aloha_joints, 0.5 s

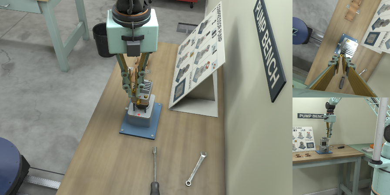R joints -8 45 87 0 48 81, 894 126 201, 0 0 -100, 96 30 0, 9. Torso joints 164. Base. Camera 1027 -374 725, -12 67 -74, 98 20 2
[-0.146, 0.787, 1.513, -0.005, 0.840, 1.419, 0.05, 0.164, 0.000, 0.000, 0.000]

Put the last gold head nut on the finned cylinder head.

[-0.143, 0.791, 1.514, -0.002, 0.834, 1.415, 0.04, 0.164, 0.000, 0.000, 0.000]
